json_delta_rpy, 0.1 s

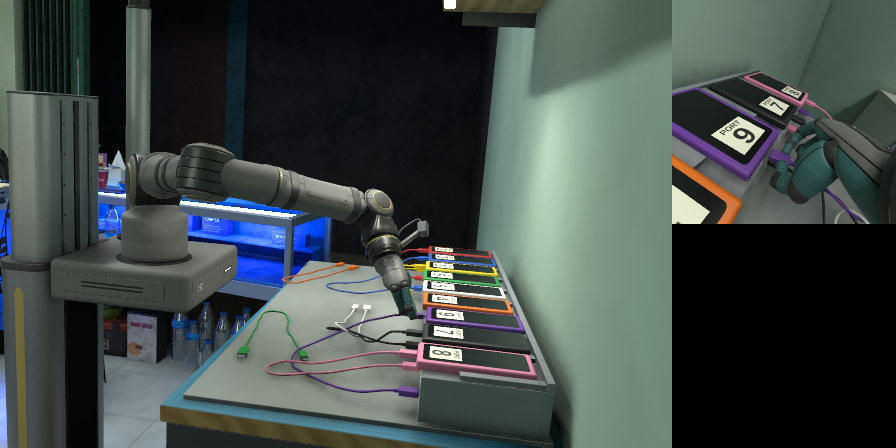R 595 -130 923, 44 1 -90, 2 -100 0, 0, tips 14 33 90, 16 54 91, 6 38 53. Base. Camera 618 -1150 1250, -16 97 -17, 98 17 6

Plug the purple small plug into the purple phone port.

{"arm": {"position": {"x": 1.1, "y": 0.3, "z": 0.5}, "rotation": {"roll": 0.3, "pitch": -0.1, "yaw": -1.1}, "grip": 0.01}}
